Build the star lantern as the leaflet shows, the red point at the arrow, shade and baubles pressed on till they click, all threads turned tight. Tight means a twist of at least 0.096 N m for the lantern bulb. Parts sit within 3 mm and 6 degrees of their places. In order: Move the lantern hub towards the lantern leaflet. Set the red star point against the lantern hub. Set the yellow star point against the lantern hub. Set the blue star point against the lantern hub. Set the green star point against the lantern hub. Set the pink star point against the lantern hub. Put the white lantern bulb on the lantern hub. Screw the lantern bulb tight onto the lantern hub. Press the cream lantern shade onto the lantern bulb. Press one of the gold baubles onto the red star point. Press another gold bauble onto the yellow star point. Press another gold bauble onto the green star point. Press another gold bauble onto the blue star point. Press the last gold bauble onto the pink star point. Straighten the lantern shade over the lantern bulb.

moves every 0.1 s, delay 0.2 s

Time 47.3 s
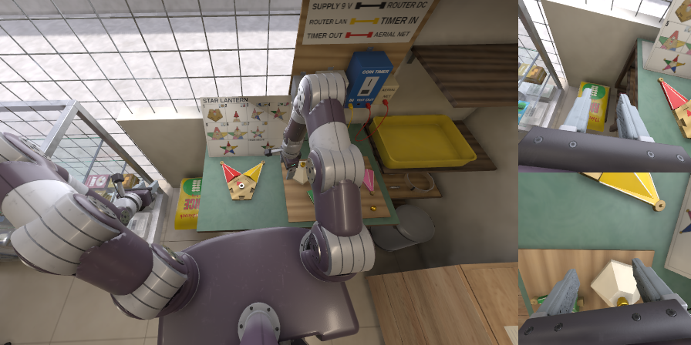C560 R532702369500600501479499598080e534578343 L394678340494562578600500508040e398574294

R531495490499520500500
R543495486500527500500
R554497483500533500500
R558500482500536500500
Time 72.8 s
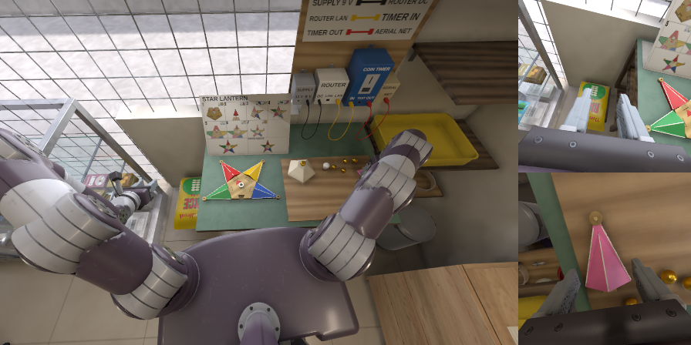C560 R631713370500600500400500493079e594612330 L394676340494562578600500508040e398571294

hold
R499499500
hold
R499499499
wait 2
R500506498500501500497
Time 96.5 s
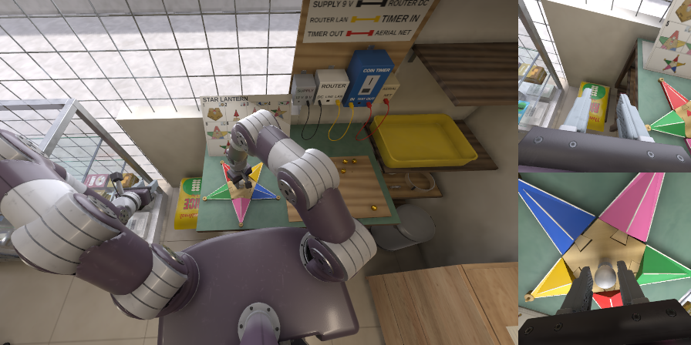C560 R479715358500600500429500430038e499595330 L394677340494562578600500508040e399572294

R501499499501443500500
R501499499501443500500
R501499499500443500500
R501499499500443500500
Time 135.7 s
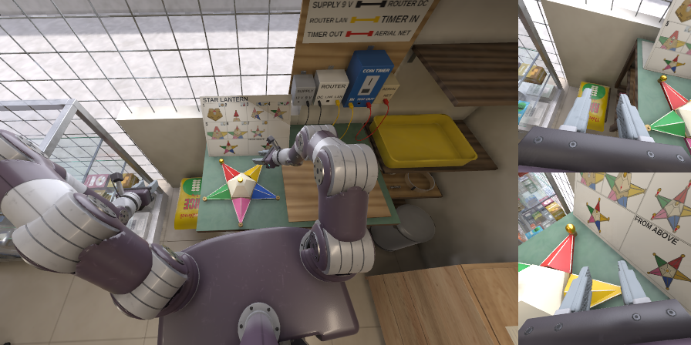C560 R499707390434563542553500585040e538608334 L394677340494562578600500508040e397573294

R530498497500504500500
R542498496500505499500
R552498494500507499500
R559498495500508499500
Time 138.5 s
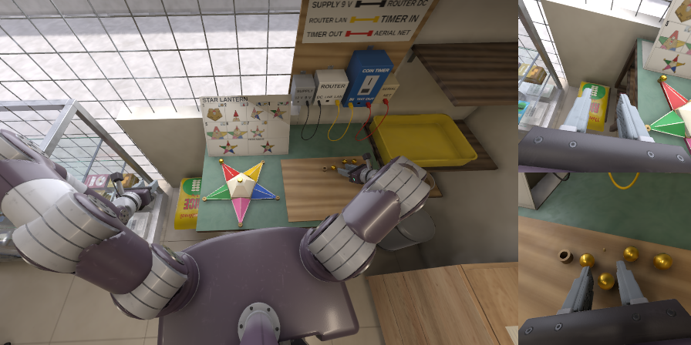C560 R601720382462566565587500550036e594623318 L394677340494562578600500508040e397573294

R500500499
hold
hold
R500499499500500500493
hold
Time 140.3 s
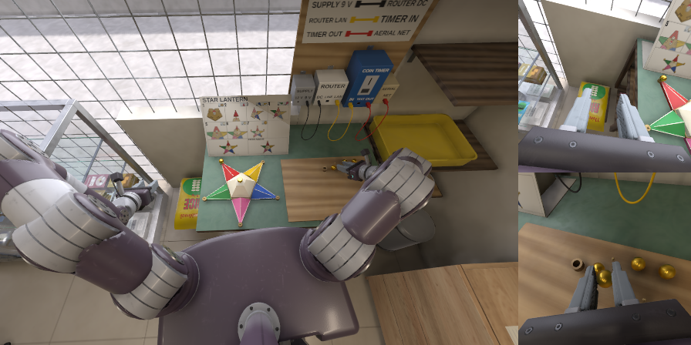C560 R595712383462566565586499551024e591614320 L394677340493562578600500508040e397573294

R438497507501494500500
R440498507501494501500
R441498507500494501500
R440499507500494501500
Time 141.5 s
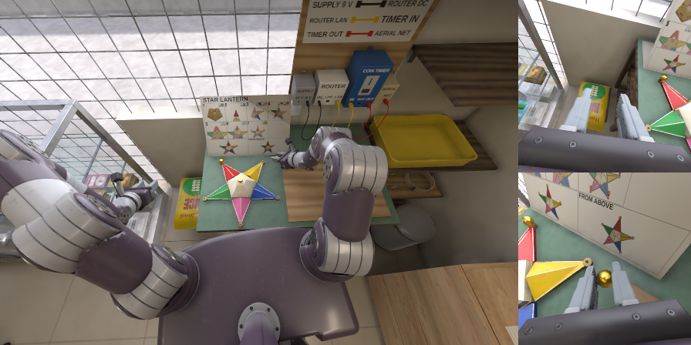C560 R515712394447566553571500571024e545610334 L394677340493562578600500508040e398573294

R487512501
R495508501
hold
hold
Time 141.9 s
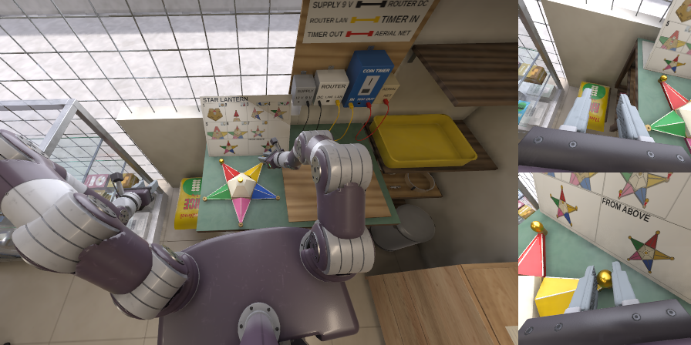C560 R502716395445566551568500573024e537615335 L394677340494562578600500508040e398573294

R501499499
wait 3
R502499499
hold
hold
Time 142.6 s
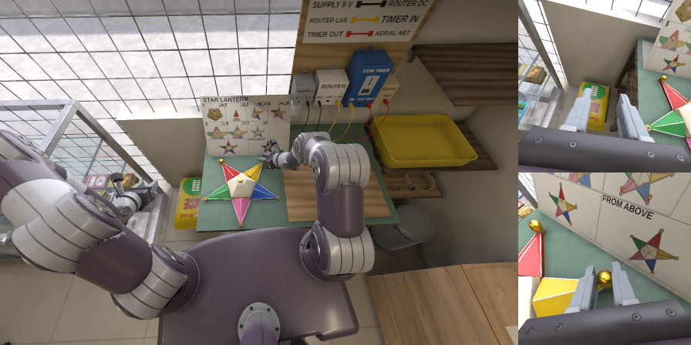C560 R502717396445566551568500573024e536616335 L394677340494562578600500508040e398573294

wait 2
R501499501
R501500501
R501502500
R501504499
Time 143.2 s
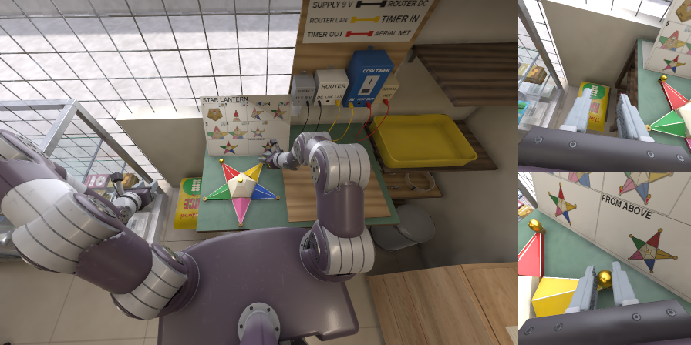C560 R502717396445566551568500573024e537616335 L394677340494562578600500508040e398573294

R501505499
R501504500
R501504499
R501504499
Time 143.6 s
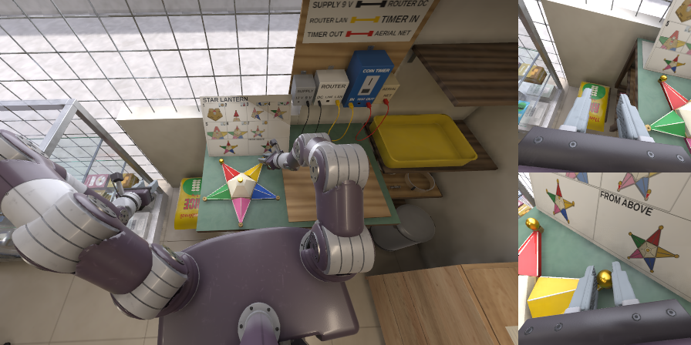C560 R502719396445566551568500573024e537618335 L394677340494562578600500508040e398573294

R501503499
R501502499
R501503498
R501504498500500500500
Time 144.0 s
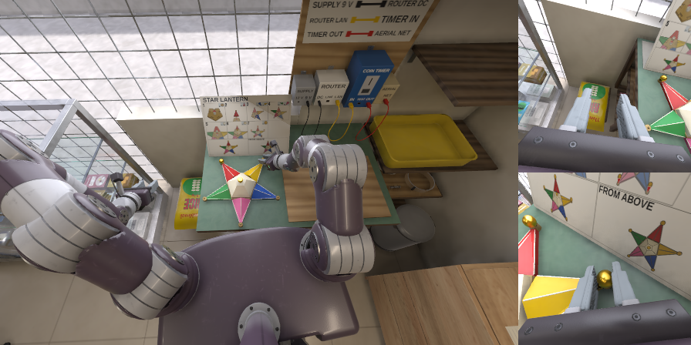C560 R503721396445566551568500573024e537620336 L394677340494562578600500508040e398573294

R501505498
R501507498
R501508497
R501508497
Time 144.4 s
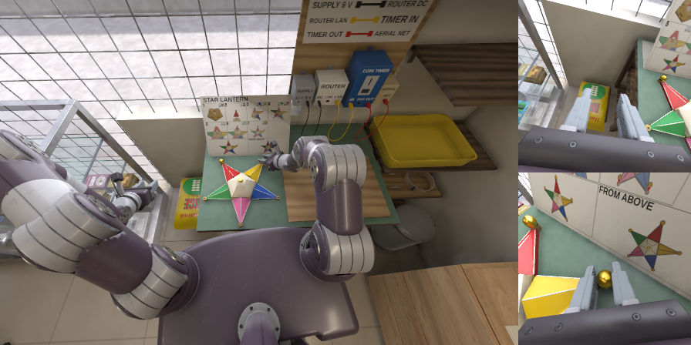C560 R503721397445565552568499573024e537621336 L394677340494562578600500508040e398573295

R501509497
R501500500499500499500
hold
L501499500
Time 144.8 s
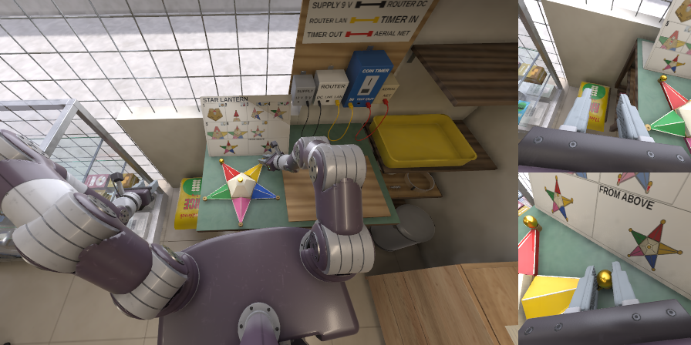C560 R503721397444564552568500573024e537621336 L394677341494562578600500508040e398573295

hold
hold
hold
R501500498500500500515
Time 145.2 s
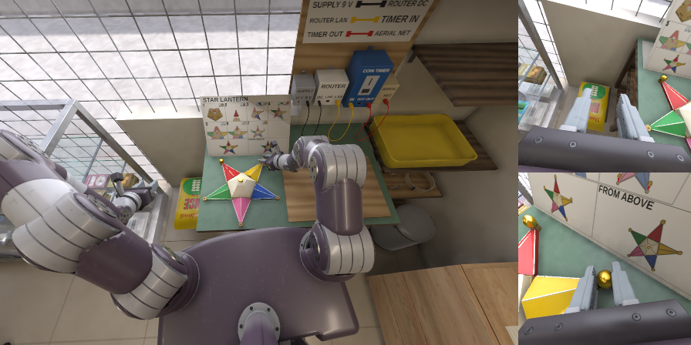C560 R503721397444565552568500573024e537620336 L394677340494562578600500508040e398573294

hold
R500500498499500499500
R500500499
R501495499
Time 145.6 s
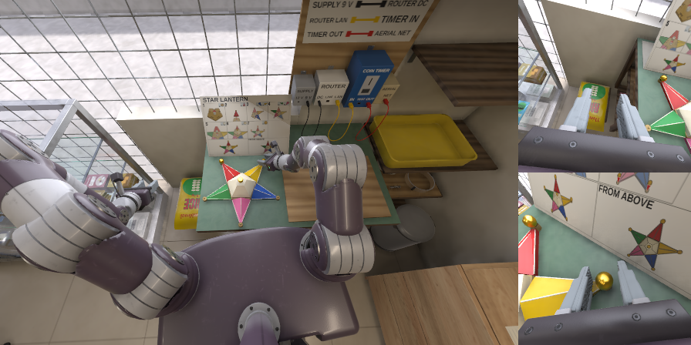C560 R503721396445565552568500573039e537620335 L394677340494562578600500508040e397573294

R502485499
R507478499501502500500
R518478499501505501500
R533482500501508501500
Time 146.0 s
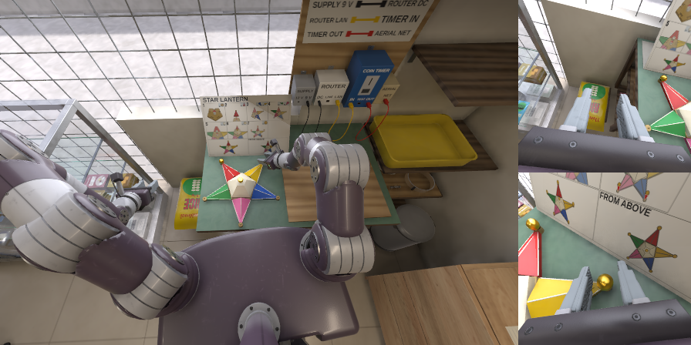C560 R503717396445566552569500573039e537617335 L394677340494562578600500508040e398573294

R548489500501511501500
R558494501501514501500
R563496501501516501500
R565496500502516501500
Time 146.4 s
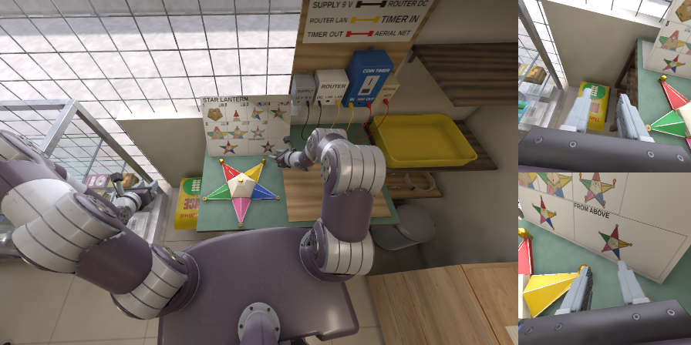C560 R520710396453564560578500562039e544610333 L394677340494562578600500508040e398573294

R565497499502516501500
R565498499501517500500
R565498500502517500500
R565499499502516500500
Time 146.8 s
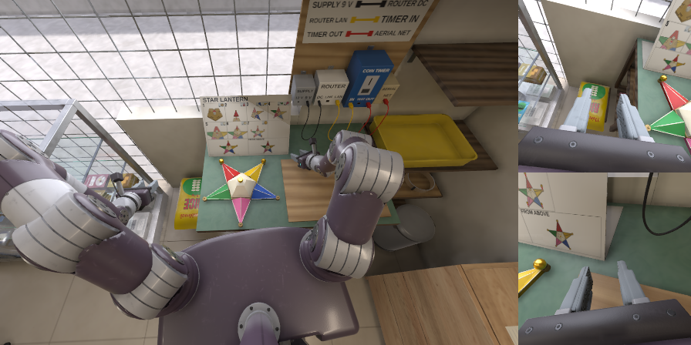C560 R548709396467562571591500542039e557609329 L394677340494562578600500508040e397573294

R566501499502516500500
R566502499502516500500
R565502498502516500500
R563503498502515499500
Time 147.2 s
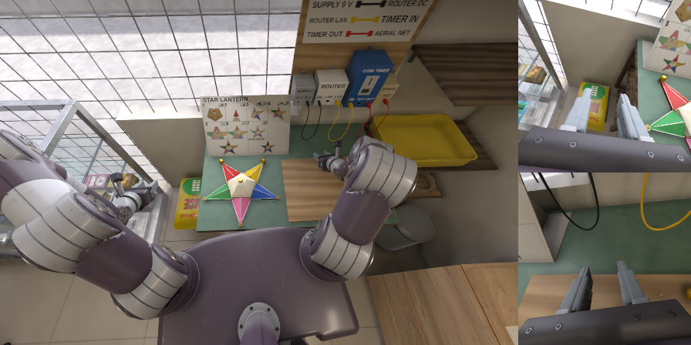C560 R576710396485560579598500519039e569611325 L394677340494562578600500508040e397573294

R557503498501514499500
R546504498501511499500
R530506498501507499500
R516506499500504500500
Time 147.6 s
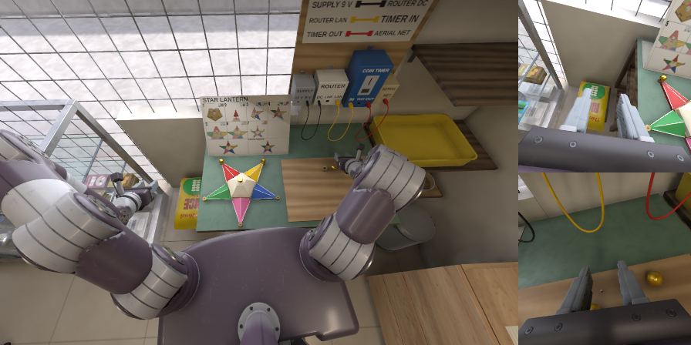C560 R601711396501558581600500498039e579616322 L394677340494562578600500508040e397573294

R506503499
hold
R500498499501501499500
hold
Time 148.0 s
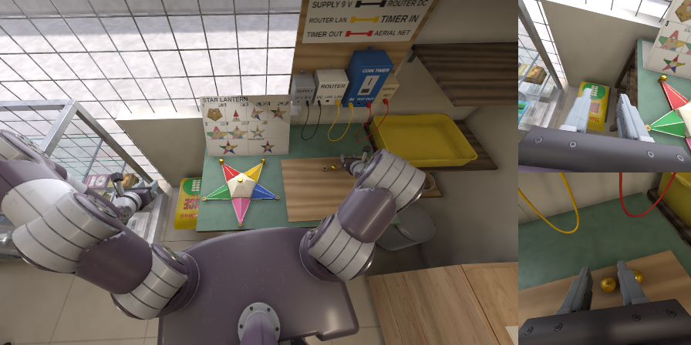C560 R608714396505558581600500494039e582620321 L394677340494562578600500508040e397573294

R500499499500500500500
hold
hold
hold
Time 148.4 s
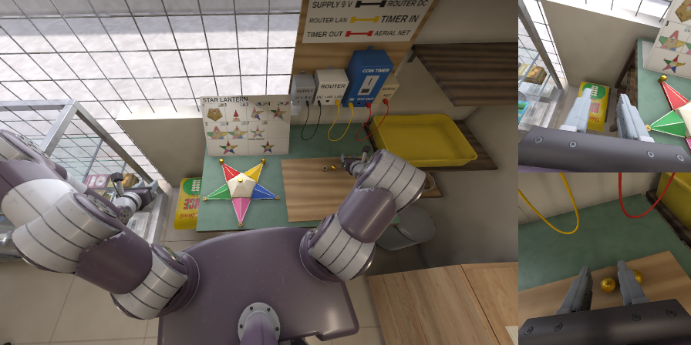C560 R608713396506558582600499493039e582620321 L394677340494562578600500508040e397573294

hold
R499499499
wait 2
R500505500500500500497
R500511501
R500513501501500500500
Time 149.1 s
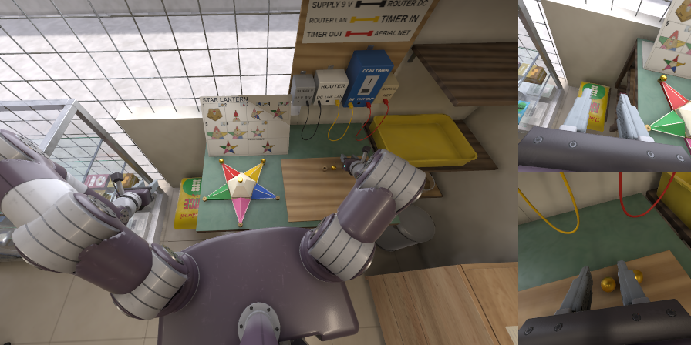C560 R608714396506558581600499493038e582620321 L394677340494562578600500508040e397573294

R500512500
R500509499
R500506499500500500500
R500503499
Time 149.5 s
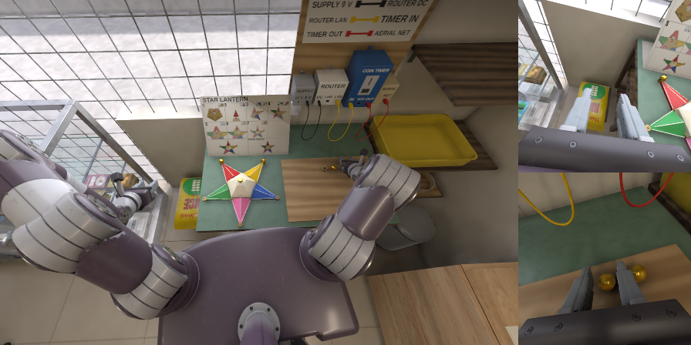C560 R607720396506557582600500493036e582626322 L394677340494562578600500508040e397573294

hold
hold
R500499499500500500493
hold
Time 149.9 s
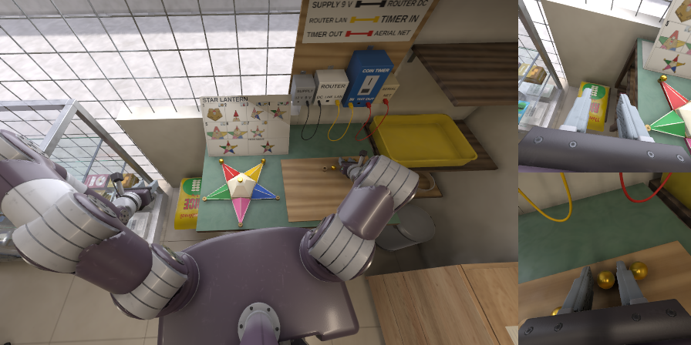C560 R608721396505557582600500493036e582628322 L394677340494562578600500508040e397573294

R500499499500500500493
hold
R499498499500500500493
hold
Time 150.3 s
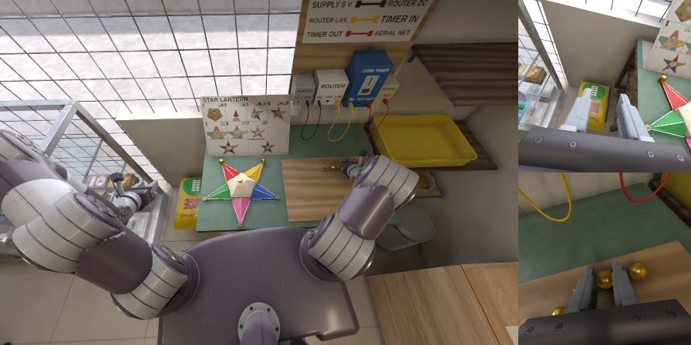C560 R608721396505557582600500493025e582628322 L394677340494562578600500508040e397573294

R500499499
hold
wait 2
R499489499
R496479498500499500500
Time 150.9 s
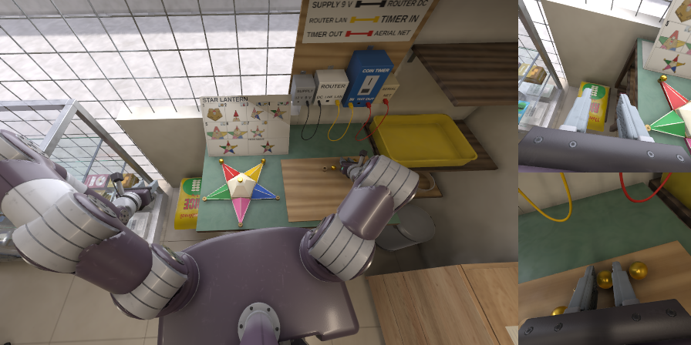C560 R608721396505558582600500494025e582628322 L394677340494562578600500508040e397573294

R486477496500497500500
R473479493500495500500
R458482489500492500500
R447485486501489501500
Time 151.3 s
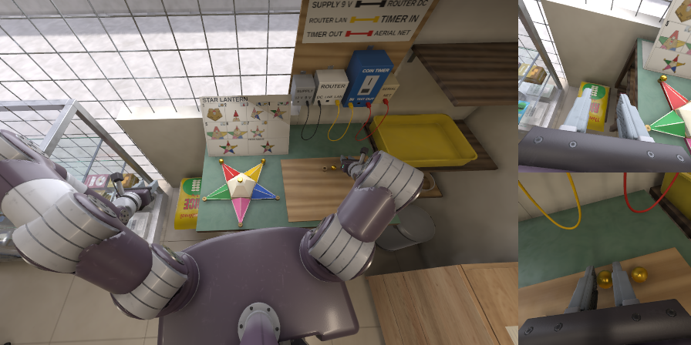C560 R605715395504558582600500495025e581620321 L394677340494562578600500508040e397573294

R441487485501488501500
R440487485500488501500
R438487486500487501500
R438487488501486500500
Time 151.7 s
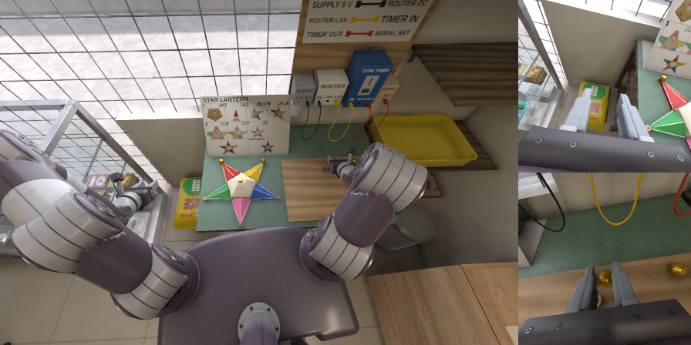C560 R584708390493557582600499509025e573610320 L394677340494562578600500508040e397573294

R437488489501485500500
R437489490500484501500
R436490492500483501500
R436490492500483501500
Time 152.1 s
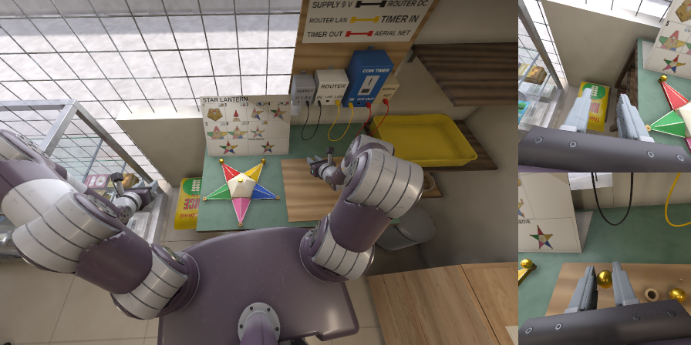C560 R557703385478557579596499528025e562603320 L394677340494562578600500508040e397573294

R436491490500483501500
R438492487500483501500
R438492484500482501500
R438492481500482501500
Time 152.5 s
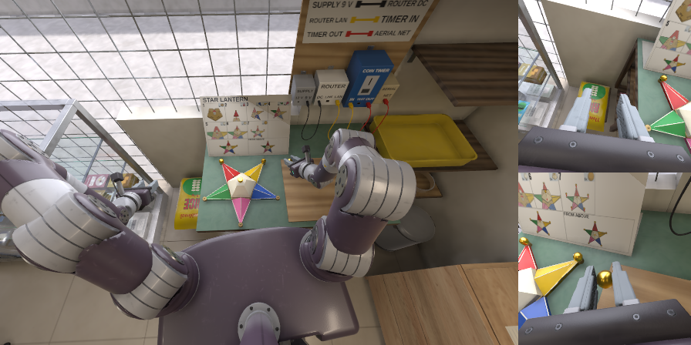C560 R529699381460558571587499550025e550598321 L394677340494562578600500508040e397573294

R440493478500482501500
R441494474500482501500
R442494474500483501500
R442496473500483501500
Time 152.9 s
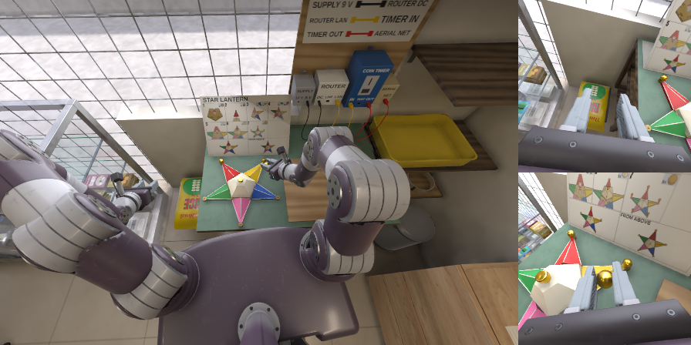C560 R502696373443558558571499571025e537595321 L394677340494562578600500508040e398573294

R443496473500483501500
R442496474500484501500
R443497474500484501500
R443498475500485501500
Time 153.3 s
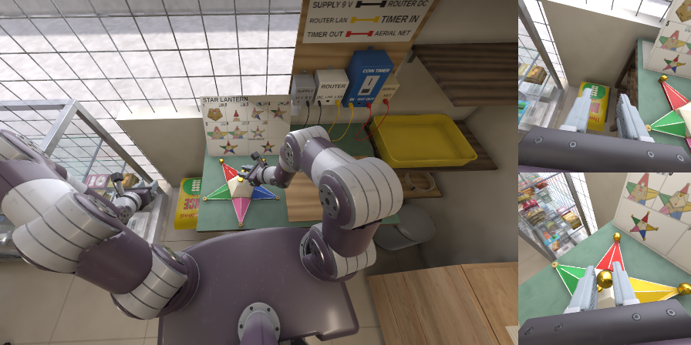C560 R476694362430558542551499586025e524594318 L394678340494562578600500508040e398573294

R444498476500486501500
R447499477500486500500
R457503481500489500500
R468508485500492501500
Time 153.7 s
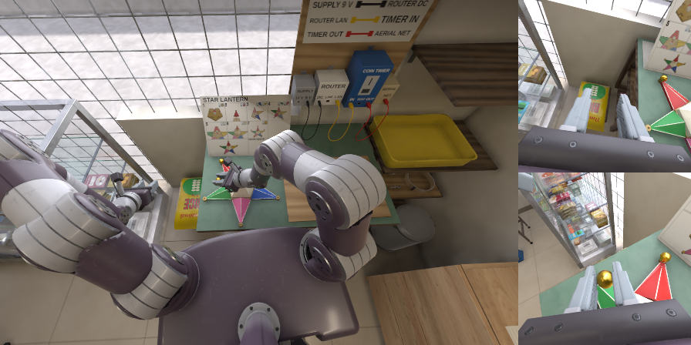C560 R451694352422558526531500595025e511596315 L394678340494562578600500508040e398573294

R479514490500494501500
R487519493500496500500
R493522496
R498524498
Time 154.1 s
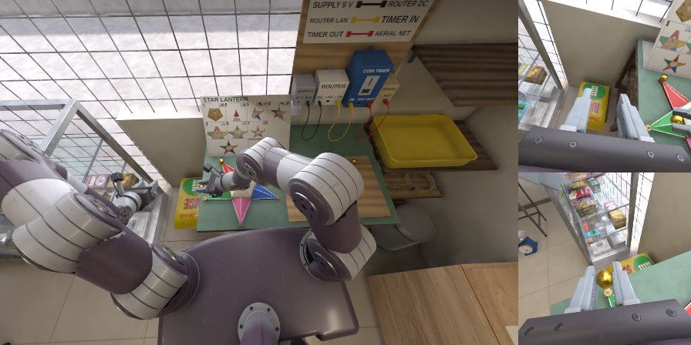C560 R436698345420558515518500598025e503602315 L394678340494562578600500508040e398573295

R500524499
R501524499
R501521499
R501516500
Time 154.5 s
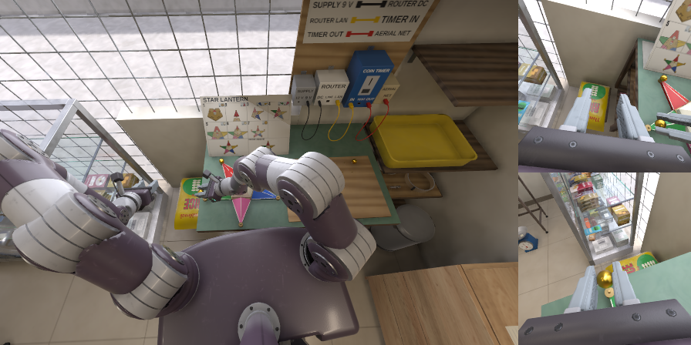C560 R433709344419558513516500599025e500612316 L394678340494562578600500508040e398573294

R502509499500500500500
hold
hold
hold
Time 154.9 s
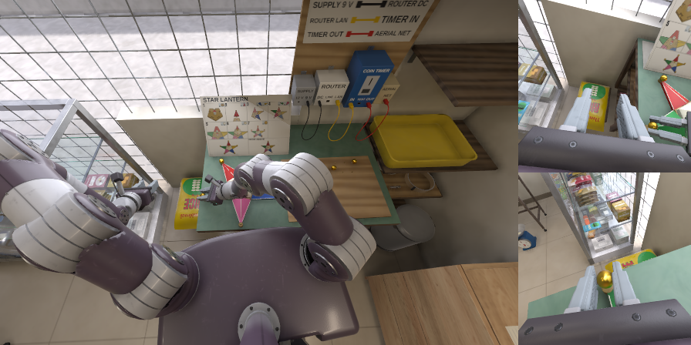C560 R433717344419558513516500599025e500619316 L394678340494562578600500508040e398573294

hold
hold
R501499500
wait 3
R502501499
R503503498
R503503498
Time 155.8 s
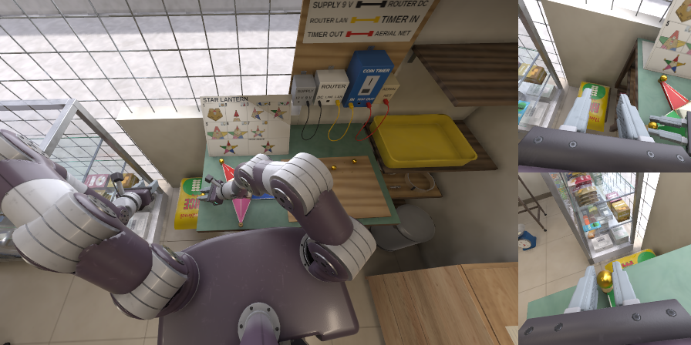C560 R434717344419558513516500599025e500619316 L394678340494562578600500508040e398573294

R502504499
R501504500
R501504499
R501505499
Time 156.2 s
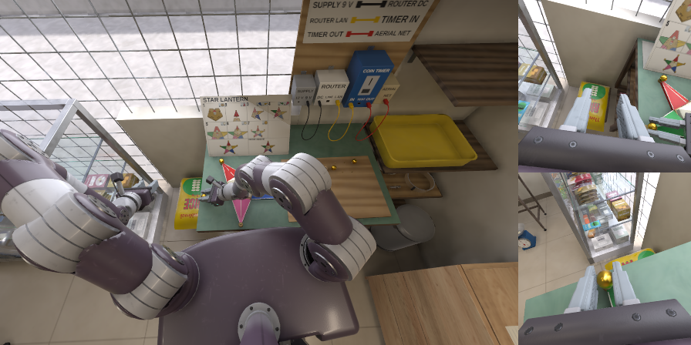C560 R434719344419558513516500599025e500621316 L394678340494562578600500508040e398573294

R501504499
R501503499
R502504499
R502506499
